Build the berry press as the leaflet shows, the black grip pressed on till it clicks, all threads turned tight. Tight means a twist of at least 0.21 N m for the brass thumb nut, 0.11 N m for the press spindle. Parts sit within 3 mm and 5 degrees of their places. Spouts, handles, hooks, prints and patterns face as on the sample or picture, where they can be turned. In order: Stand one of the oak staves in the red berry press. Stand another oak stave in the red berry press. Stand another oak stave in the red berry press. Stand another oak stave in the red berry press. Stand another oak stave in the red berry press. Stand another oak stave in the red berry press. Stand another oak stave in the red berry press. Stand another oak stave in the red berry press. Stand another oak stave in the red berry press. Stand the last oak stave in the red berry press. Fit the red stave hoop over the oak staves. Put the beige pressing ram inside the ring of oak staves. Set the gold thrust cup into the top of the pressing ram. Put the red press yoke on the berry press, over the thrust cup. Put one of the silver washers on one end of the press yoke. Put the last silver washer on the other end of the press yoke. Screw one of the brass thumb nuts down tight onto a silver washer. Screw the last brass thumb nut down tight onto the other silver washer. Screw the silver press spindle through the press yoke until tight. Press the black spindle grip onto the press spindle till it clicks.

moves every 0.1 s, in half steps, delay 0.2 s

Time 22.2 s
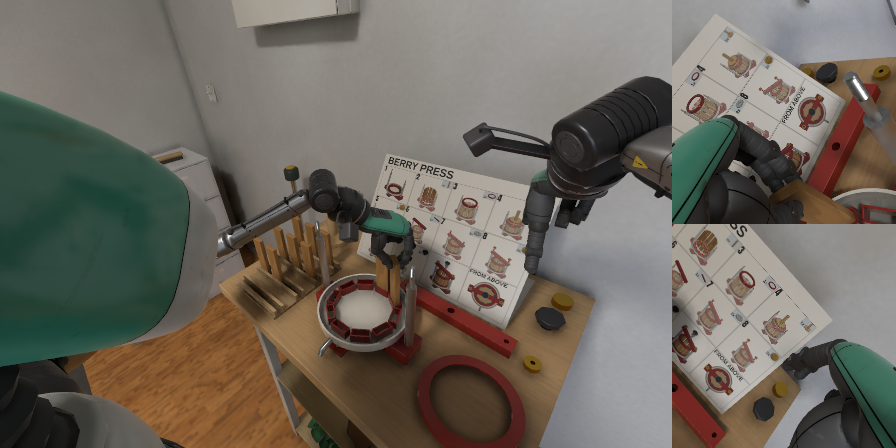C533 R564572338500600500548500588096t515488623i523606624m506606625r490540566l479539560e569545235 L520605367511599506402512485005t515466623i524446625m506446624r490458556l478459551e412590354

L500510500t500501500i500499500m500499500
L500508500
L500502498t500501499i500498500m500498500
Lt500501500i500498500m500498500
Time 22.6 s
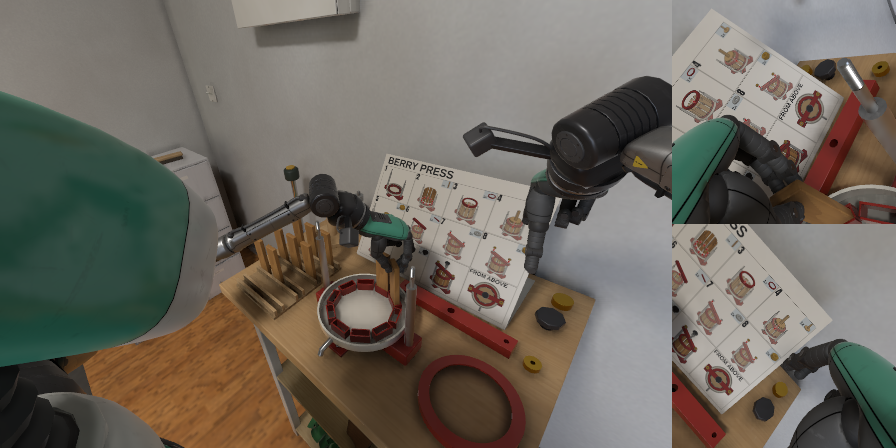C533 R564572338500600500548500588096t515488623i523606624m506606625r490540566l479539560e569545235 L520608367511599506402512485010t515469624i524444625m506444625r490458556l478459551e412591354

Lt500504500i500494500m500494500r500500501l500500501
Lt500507500i500489500m500490500r500500503l500500503
Lt500505500m500491500r500501503l500501503
Lt500502501r500502506l501502505
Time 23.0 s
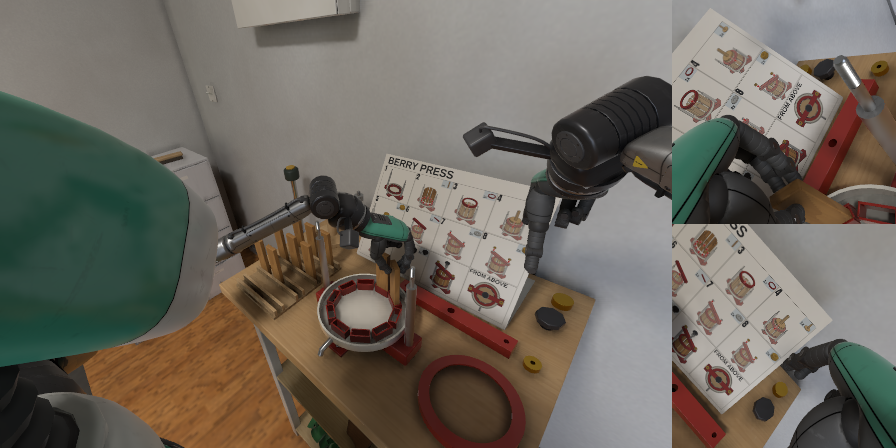C533 R564572338500600500548500588096t515488623i523606624m506606625r490540566l479539560e569545235 L520608367511599506402512485020t515473623i524438625m506438625r490458557l478459552e412591354

L500498500l500501503
L500484500r500501505l500500503
L498466504r500500502l500500502
L486458519500496500500t500499500r500500502
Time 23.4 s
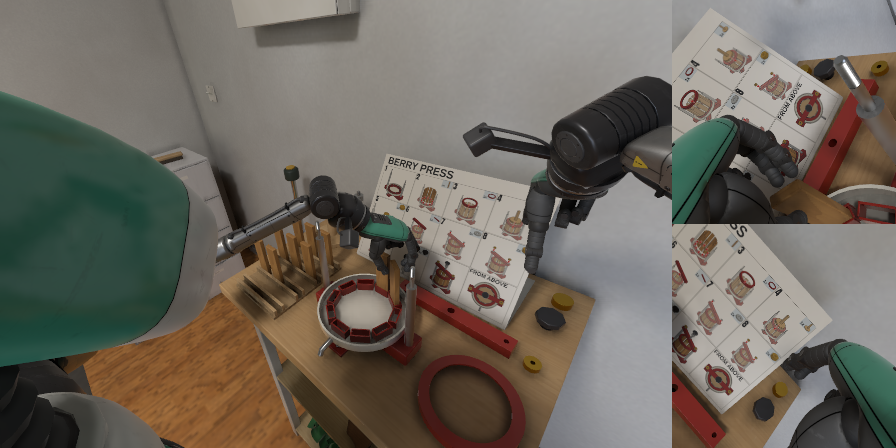C533 R564572338500600500548500588096t515488623i523606624m506606625r490540566l479539560e569545235 L520608367511599506402512485028t515475624i524432625m506432625r490460563l478460557e412591354

L470460541500490500500
L452464564498484500500r500500501l501500501
L439464579498480500500
L428466584500478500500
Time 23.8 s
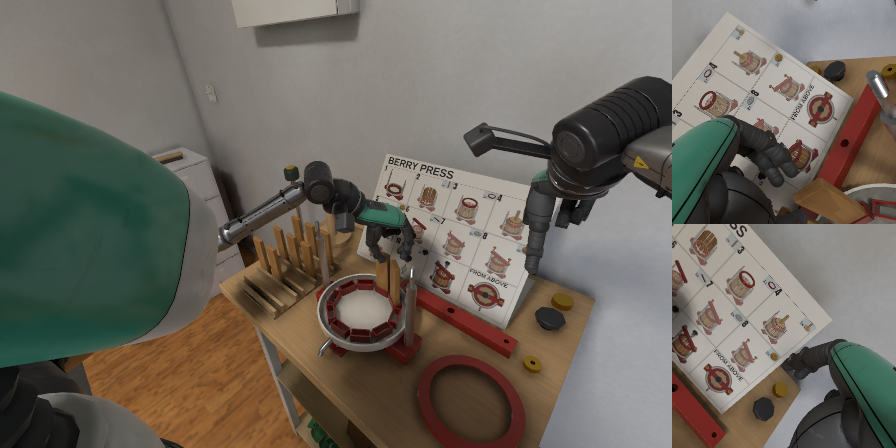C533 R565572338500600500548500588096t515488623i523606624m506606625r490540566l479539560e569545235 L517600372511599506403512480027t515474624i524432625m506432625r490460565l478460558e409587356

L422468581500476500500l500501501
L415476575500476500500e439484507
L408482566500474500500
L397492551500474500500
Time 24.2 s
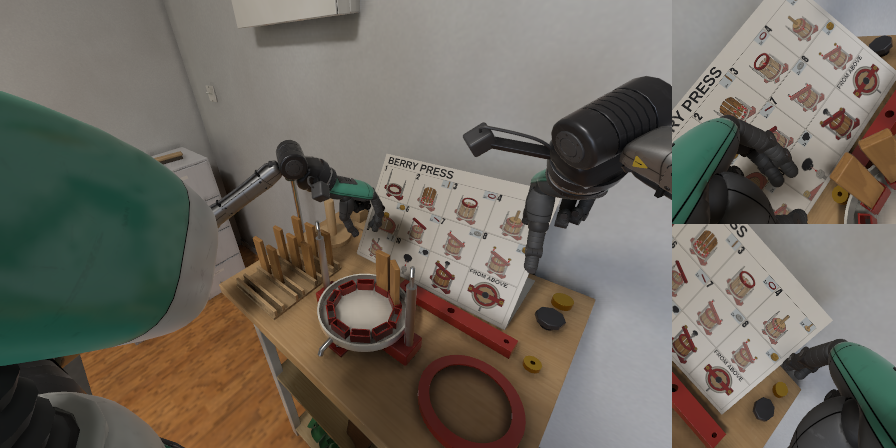C533 R564573338500600500548500588096t515488623i523606624m506606625r490540566l479539560e569545235 L500593391510599507408512463027t515474624i524432625m506432625r490460566l479461560e399584358

L390504534500474500500
L388514520500474500500
L387522510500474500500
L387530506500476502500
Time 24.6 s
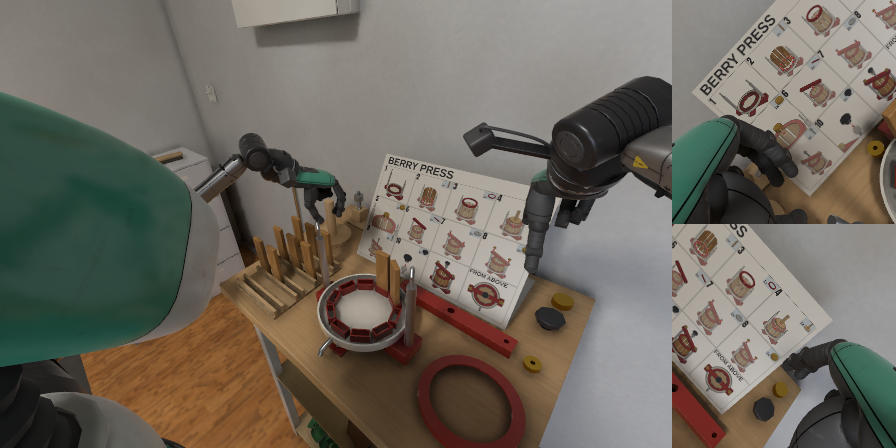C533 R564572338500600500548500588096t515488623i523606624m506606625r490540566l479539560e569545235 L478593399509599509416513447027t515474624i524432625m506432625r490460566l479461560e382585355

L391536502500478502500e398486455
L403536501498482502500
L418532501498484500500
L444528501
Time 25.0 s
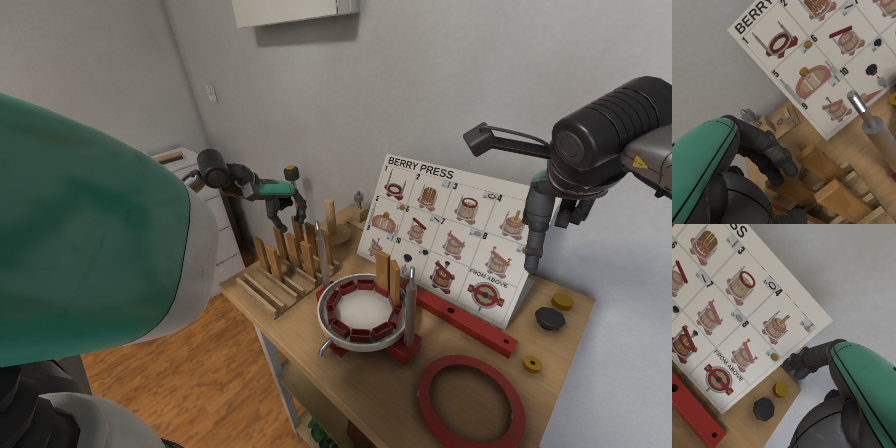C533 R564572338500600500548500588096t515488623i523606624m506606625r490540566l479539560e569545235 L459599400508599510425513435027t515474624i524432625m506432625r490460566l479461560e361583346

L466522501500494500500
L484512501500498502500
hold
hold
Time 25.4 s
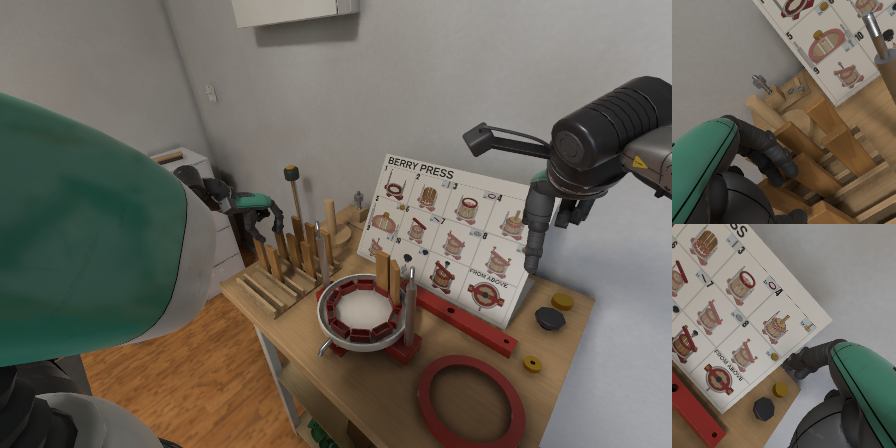C533 R564572338500600500548500588096t515488623i523606624m506606625r490540566l479539560e569545235 L448605400508599510429513430027t515474624i524432625m506432625r490460566l479461560e353580341

hold
L500516500502498498500
L500532500504496498500
L500544500504496498500
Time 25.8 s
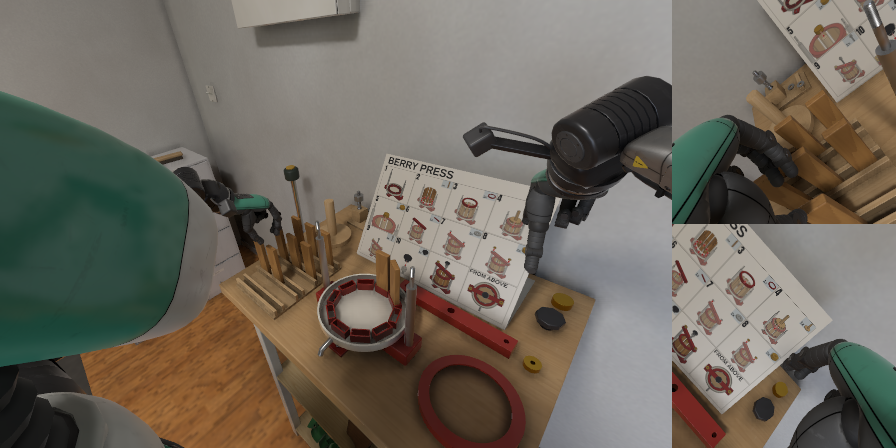C533 R564572338500600500548500588096t515488623i523606624m506606625r490540566l479539560e569545235 L448606401507599510430513430027t515474624i524432625m506432625r490460566l479461560e353580341

L500546500t500497500i500503500m500502500
L500538500t500495500i500505500m500504500
L500526500t500495500i500505500m500504500
L500514500t500495500i500505500m500504500
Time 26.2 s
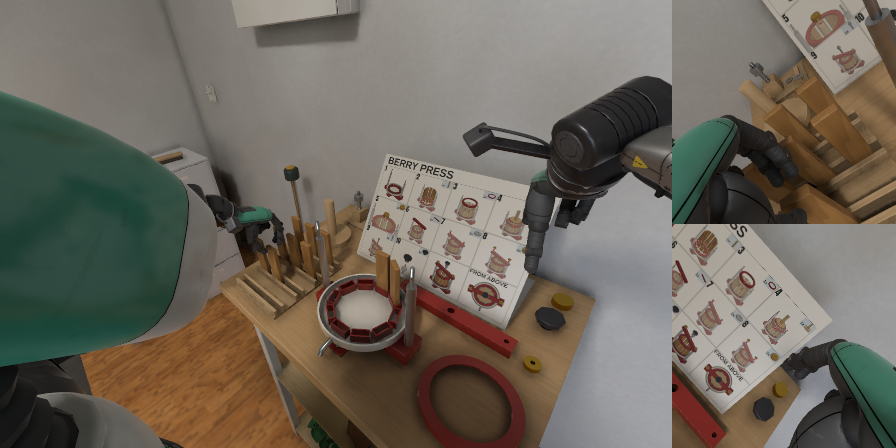C533 R564572338500600500548500588096t515488623i523606624m506606625r490540566l479539560e569545235 L448614401508599512431514429022t515472624i524435625m506434625r490460566l479461560e351582339

Lt500496500i500505500m500504500
Lt500496500i500505500m500504500
Lt500496500i500505500m500504500
Lt500499500i500506500m500504500
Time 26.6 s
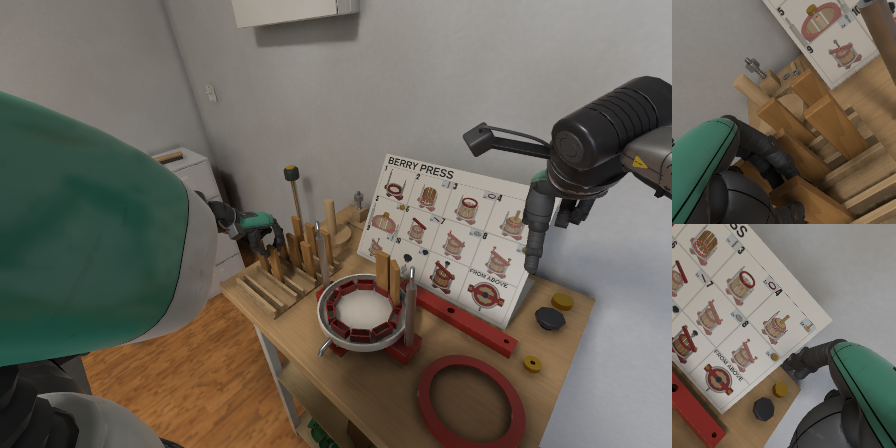C533 R564572338500600500548500588096t515488623i523606624m506606625r490540566l479539560e569545235 L448616401508599512431514429011t515466625i524441626m506440625r490460566l479461560e351582339

Li499500500m500502500
L500496500t502481493i498509496m500507496r500500499l500499499
L500480500t505463482i496517492m499514492r500500497l501500497
L500456498t507453471i495524488m498521488l501500497
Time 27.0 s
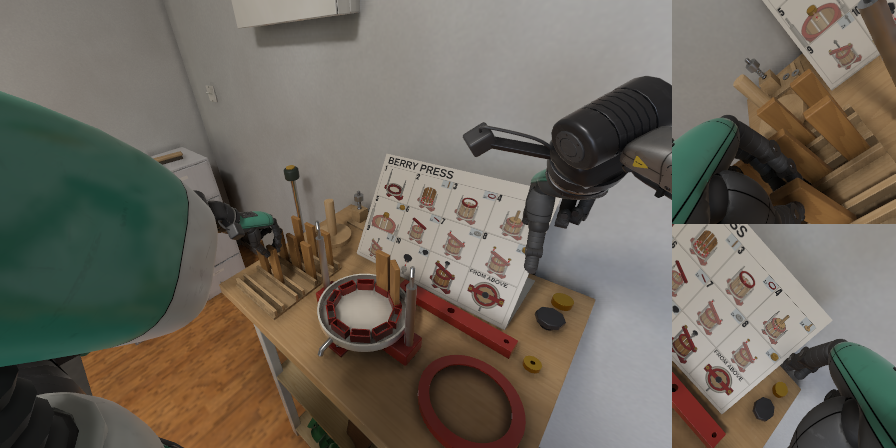C533 R564572338500600500548500588096t515488623i523606624m506606625r490540566l479539560e569545235 L448616401508599512431514429008t515466625i524443626m506442625r490460566l479461560e351582339

L506426497500494500500t507455472r500500497l501500497
L515408493500488500500i495524488m498521488r500500497l501500497
L531402489500482500500r500500497
L547408486498480500500m497522487r500500497l500500498
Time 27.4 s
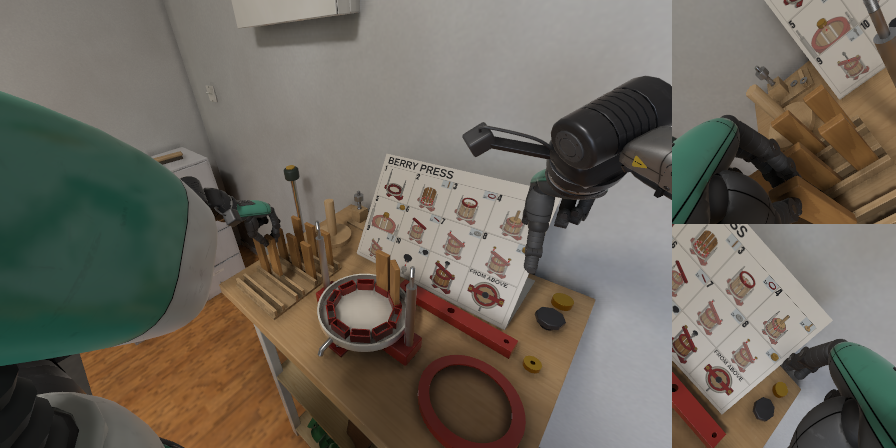C533 R564572338500600500548500588096t515488623i523606624m506606625r490540566l479539560e569545235 L449601400507599513435514426005t514463624i524443625m507442625r490460561l479461555e354581342

L566420482498478500500
L580432481498476500500r500499497l500499498
L592446484498474500500
L599460489498476500500e619482543
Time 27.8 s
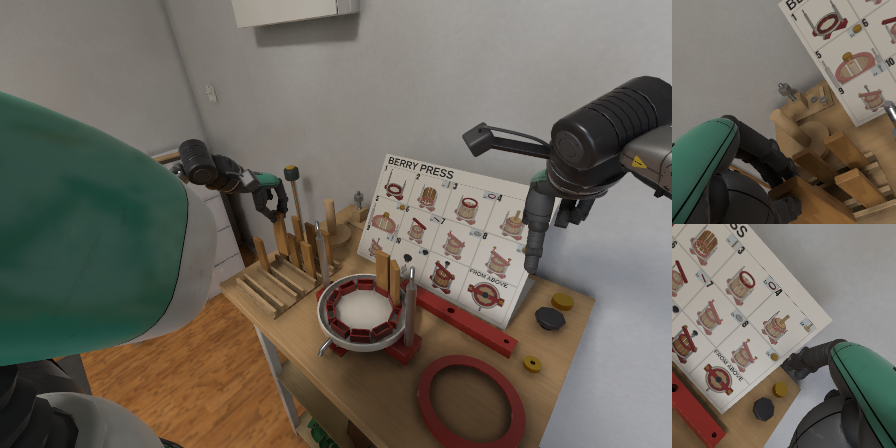C533 R564572338500600500548500588096t515488623i523606624m506606625r490540566l479539560e569545235 L463585397506599513448514416005t514463624i523443625m506442625r491460558l479460553e371582352

L599486493500476500500i495525487r499499499l500499499
L597508493500476500500
L592530480498476500500
L588540464498476500500t508457473r500499499l500499499
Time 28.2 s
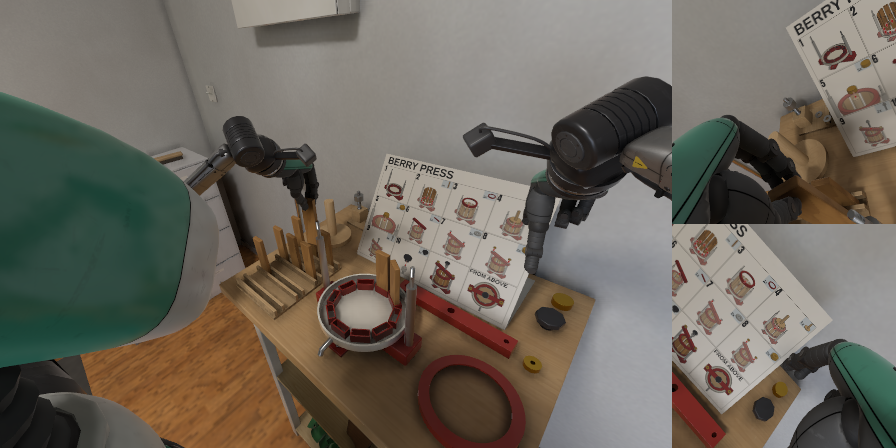C533 R564572338500600500548500588096t515488623i523606624m506606625r490540566l479539560e569545235 L483583395503599513463513408005t514463624i524443625m506442625r490459557l479459552e395580359

L583550453500478500500
L577552451500480500500
L562552455500484500500
L547548464500486500500e547512486
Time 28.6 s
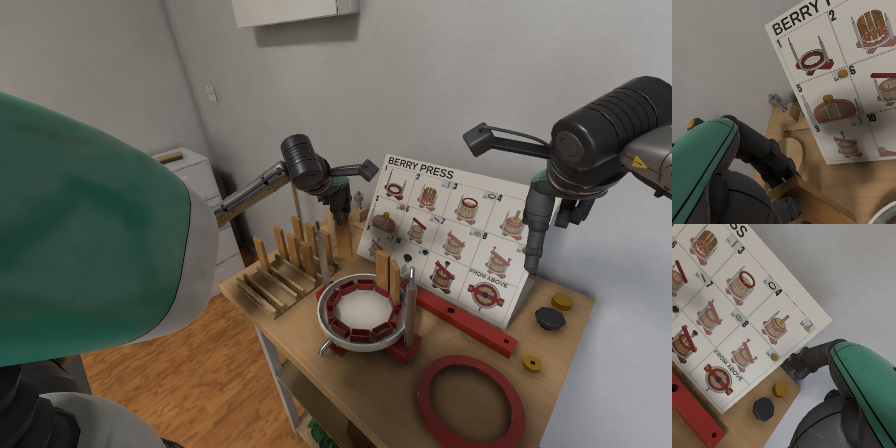C533 R564572338500600500548500588096t515488623i523606624m506606625r490540566l479539560e569545235 L498592387501599513476513404005t514463624i524443625m506442625r490458556l478458551e413582357

L528538476
L515528487500496500500
hold
hold
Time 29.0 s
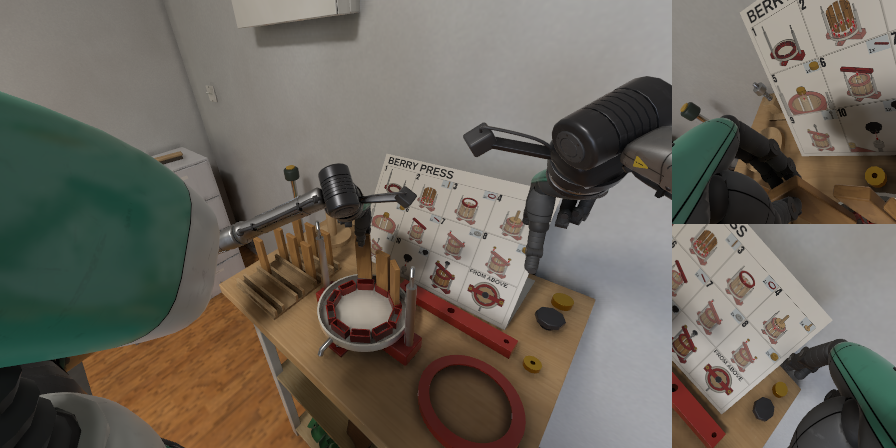C533 R564572338500600500548500588096t515488623i523606624m506606625r490540566l479539560e569545235 L505600381500599513483513402005t514463624i524443625m506442625r490458556l478458551e419585355

hold
L500500500
hold
L498502498502494500500
L498502496508488503500
L501506494510488503500
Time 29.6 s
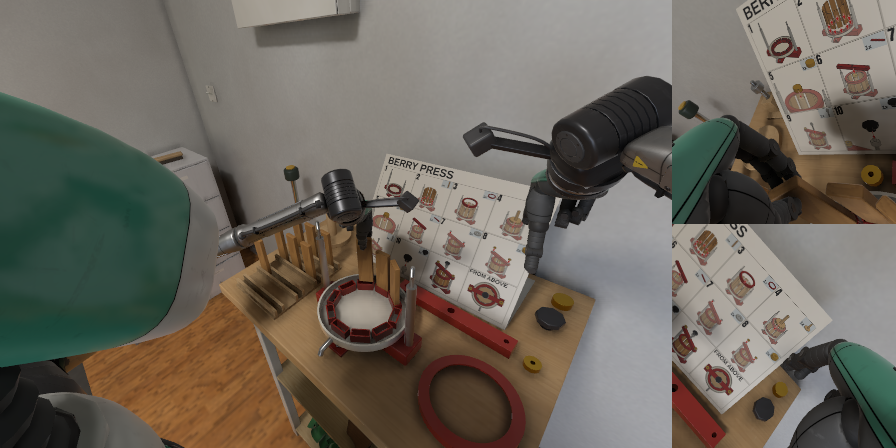C533 R564572338500600500548500588096t515488623i523606624m506606625r490540566l479539560e569545235 L505601381500599513484513402005t514463624i524443625m506442625r490458556l478458551e420585355

L500508496
L500512500502496500500
L498512502
L500510500
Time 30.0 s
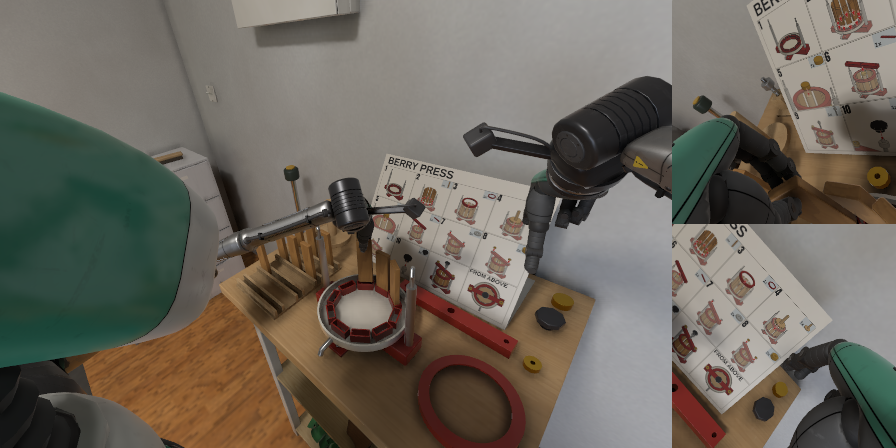C533 R565572338500600500548500588096t515488623i523606624m506606625r490540566l479539560e569545235 L505602381498598518489517402005t514463624i524443625m506442625r490458556l478458551e421586354

L500510500
L500510500
L498512500
L500510500t504476490i497513495m499512494
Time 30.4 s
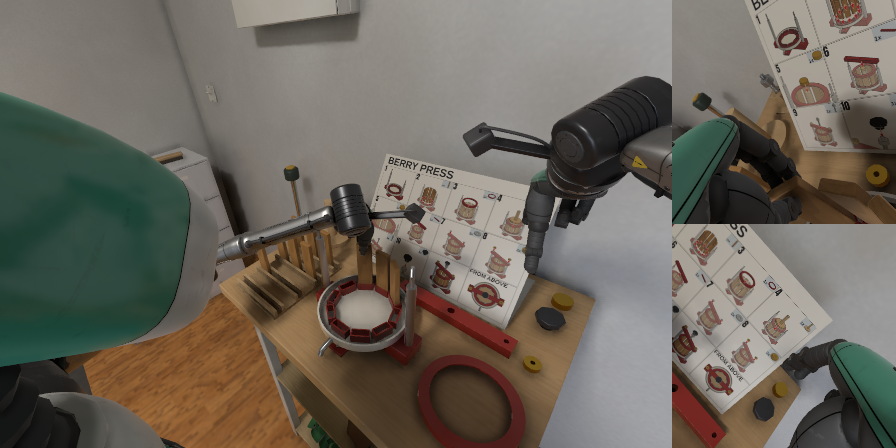C533 R564572338500600500548500588096t515488623i523606624m506606625r490540566l479539560e569545235 L505605381498598518489517402005t514463624i524443625m506442625r490458556l478458551e421587354

L500510500t499500500i500501500m500501500
L500508500t500501500i500499500m500499500
Lt500501500i500499500m500498500
Lt500500499i500498499m500498499
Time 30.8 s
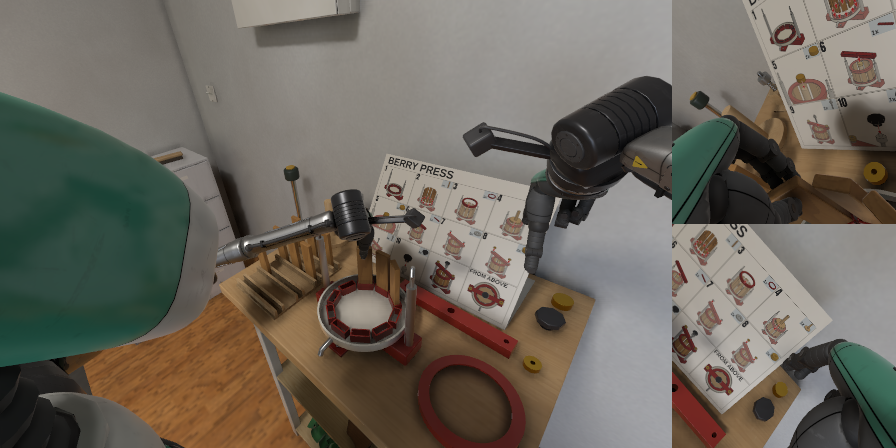C533 R564572338500600500548500588096t515488623i523606624m506606625r490540566l479539560e569545235 L505607381498598518489517402009t514466624i524442626m506441625r490458556l478458551e421588353

Lt500501500i500497500m500498500
Lt501508500i500491500m500492500r500500503l500501503
Lt501509500m500492500r500501504
Lt501506500m500495500r500502507l501502506
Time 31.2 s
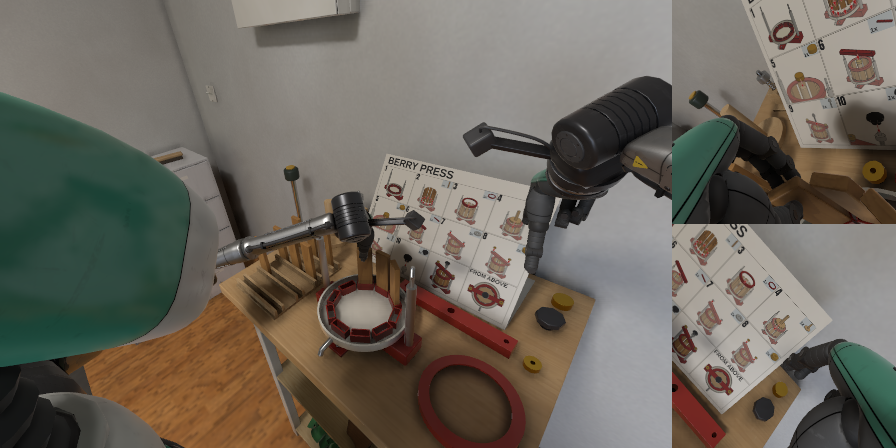C533 R564572338500600500548500588096t515488623i523606624m506606625r490540566l479539560e569545235 L505607381498598518489517402013t514467624i524439626m506438625r490458556l478458551e421588353

Ll500501503
L500490500r500500504l500500503
L500472500r500500502l500500502
L491456509500504500500r500500502
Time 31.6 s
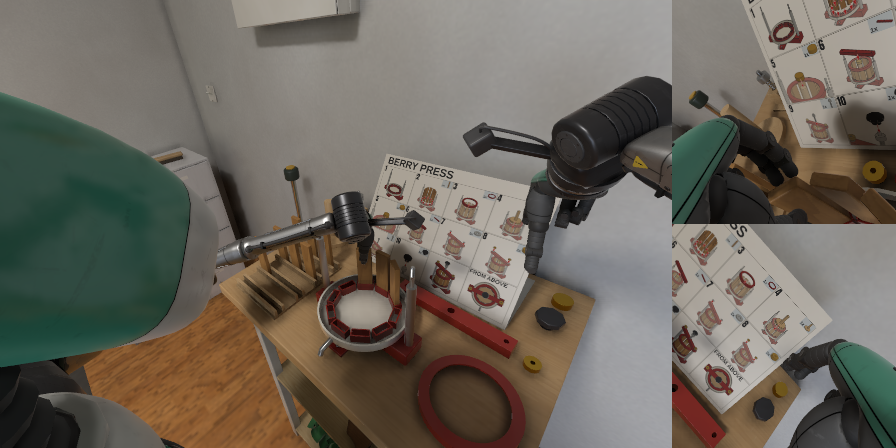C533 R564572338500600500548500588096t515488623i523606624m506606625r490540566l479539560e569545235 L505607381498598518489517402027t515474624i524432626m506432625r490460564l478460557e421588353

L480446526500510500500e476472516
L462446547500516500500r500500501l500500501e454472520
L446446563500520500500e436476520
L433454570498524498500e420484517
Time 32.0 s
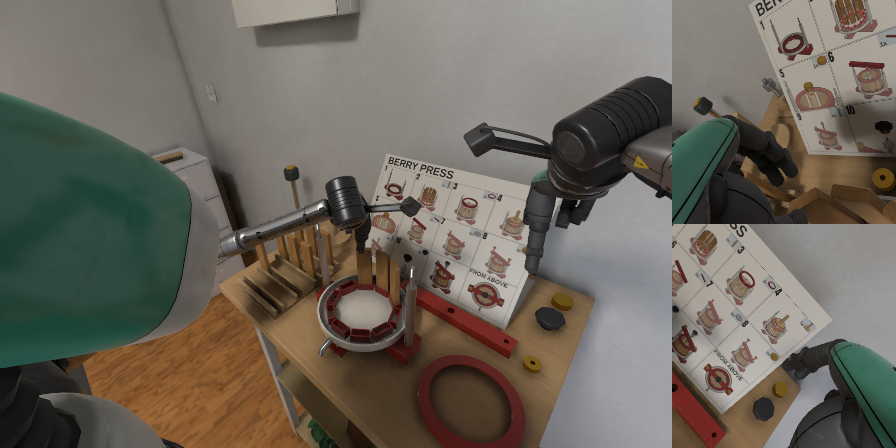C533 R565573338500600500548500588096t515488623i523606624m506606625r490540566l479539560e569545235 L503598385499598518485517403027t515474624i524432626m506432625r490460565l478460558e417583356

L423464571498526498500l501501501
L414476563498528500500
L405490552500528500500
L398504537500528500500
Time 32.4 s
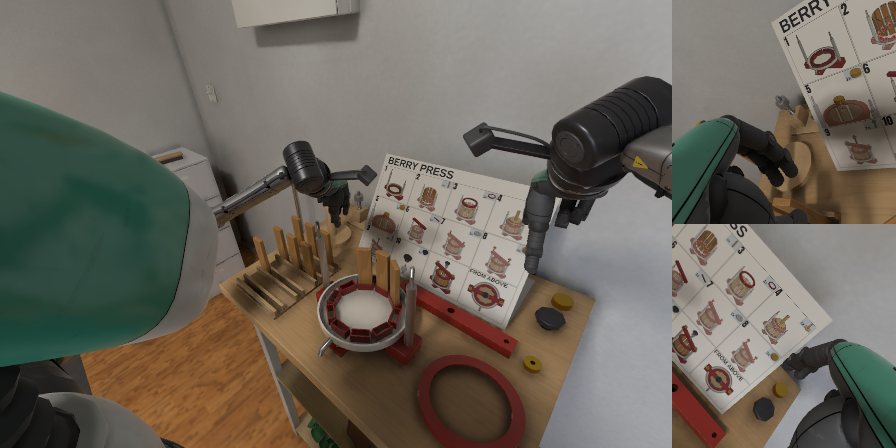C533 R564572338500600500548500588096t515488623i523606624m506606625r490540566l479539560e569545235 L487590400502599516467516407027t515474624i524432626m506432625r490460566l479461560e399581359

L395516527500528500500e380504475
L394524519498530500500
L394528515498528500500
L396530513498526500500
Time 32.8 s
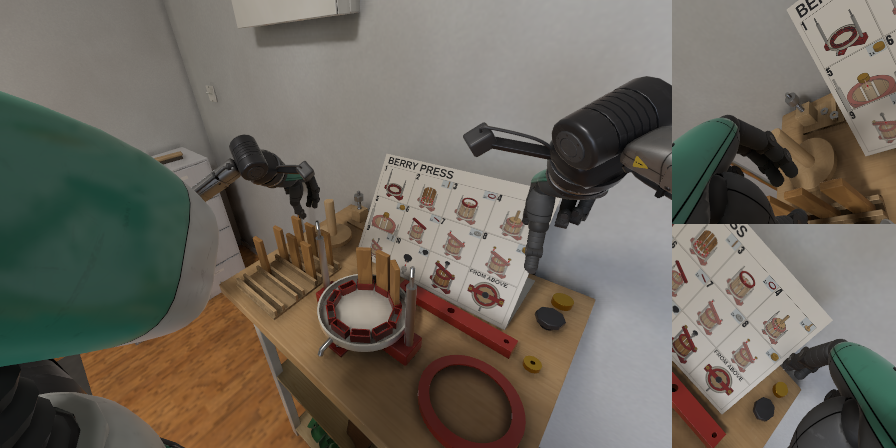C533 R564572338500600500548500588096t515488623i523606624m506606625r490540566l479539560e569545235 L466593406505599514448515416027t515474624i524432626m506432625r490460566l479461560e376582354

L398530515498526500500
L406530516498522500500
L419528513500518500500
L441526509500514500500
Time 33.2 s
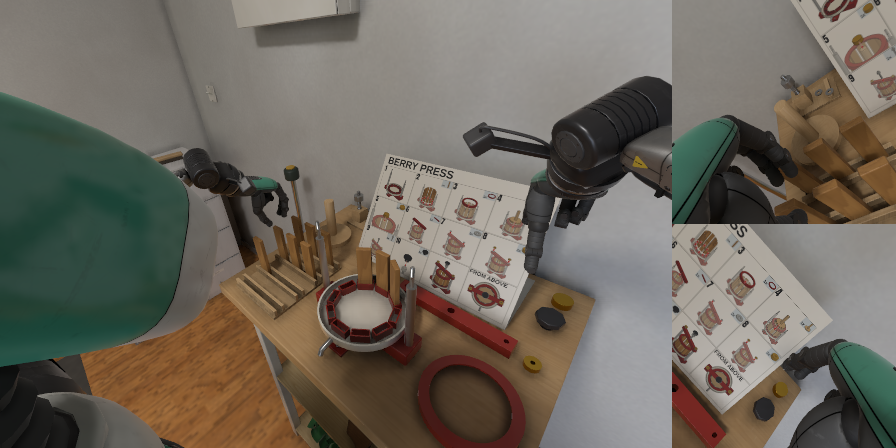C533 R564572338500600500548500588096t515488623i523606624m506606625r490540566l479539560e569545235 L448598409507599512435514425027t515474624i524432626m506432625r490460566l479461560e356579344

L465524507
L484518505498504500500
hold
hold
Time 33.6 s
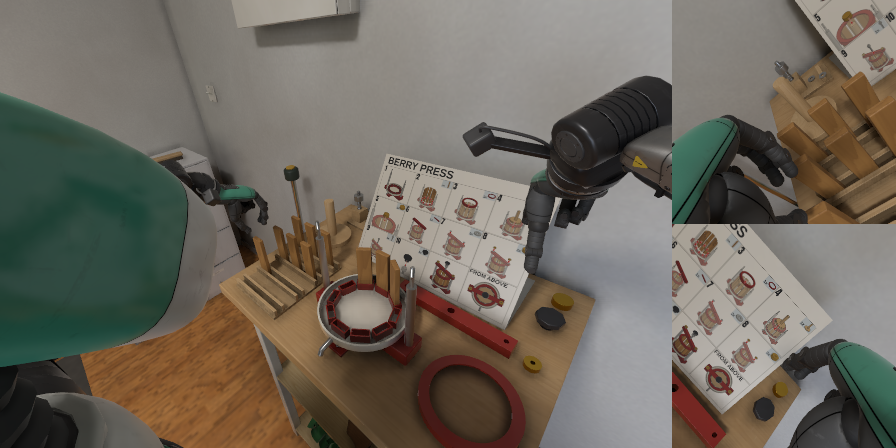C533 R564572338500600500548500588096t515488623i523606624m506606625r490540566l479539560e569545235 L437604411509599511430514430027t515474624i524432626m506432625r490460566l479461560e349576338

hold
L500516500498500502500
L500532502
L502546502498498502500
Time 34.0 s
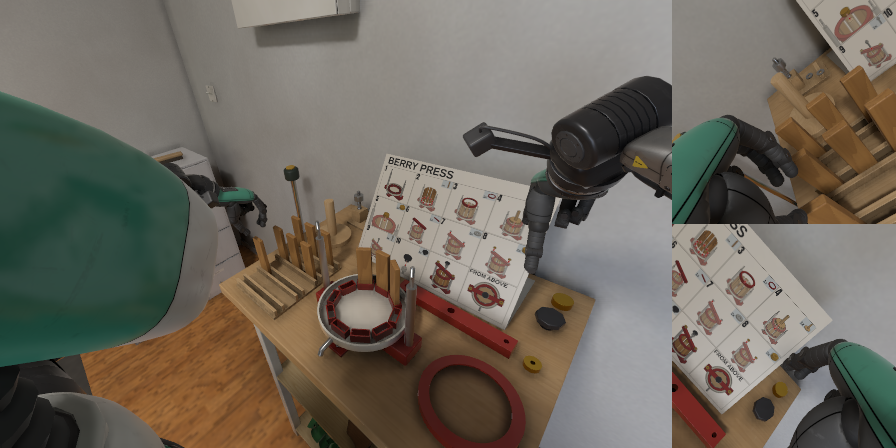C533 R564572338500600500548500588096t515488623i523606624m506606625r490540566l479539560e569545235 L437605411508599510429513431027t515474624i524432626m506432625r490460566l479461560e349576339

L502548500t500498500i500504499m500502500
L500542498t500496500i500506499m500504500
L500528500i500505500m500504500
L500512500t500497500i500504500m500504500
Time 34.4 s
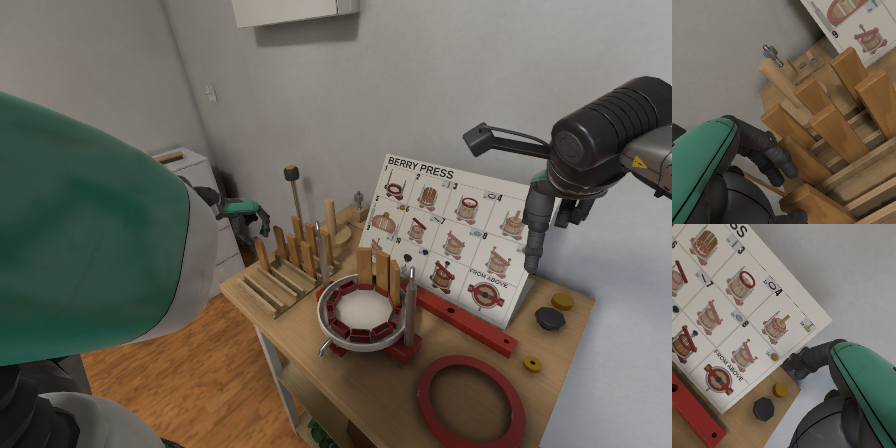C533 R564572338500600500548500588096t515488623i523606624m506606625r490540566l479539560e569545235 L437615411508599509430512430023t515473624i524436625m506434625r490460566l479461560e349578338

Lt500497500i500504500m500504500
Lt500497500i500505500m500504500
Lt500497500m500504500
Lt500497500i500504500m500504500
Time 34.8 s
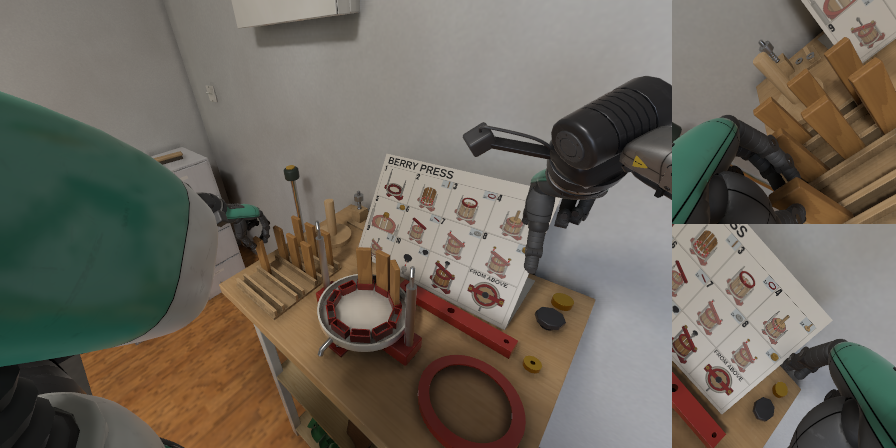C533 R564572338500600500548500588096t515488623i523606624m506606625r490540566l479539560e569545235 L437616411508599509430512430014t515469624i524441625m506439625r490460566l479461560e349578338

L500500500t500496500i500505500m500504500
L500496500t500501500i500501500m500505500
L500482500t500492497i499504498m500503498
L502464496500502500500t503473489i497512494m499511494r500500498l500500498
